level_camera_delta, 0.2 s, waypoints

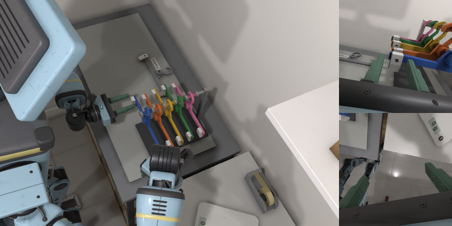R 50 992 335, 0 100 1, 77 1 -64, 110. L -69 1126 716, 90 1 43, 43 0 -90, 42. Base. Camera 2072, 7 86 51, 100 -8 0

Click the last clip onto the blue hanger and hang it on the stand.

R500500500 L468500497500500500538 B500500500
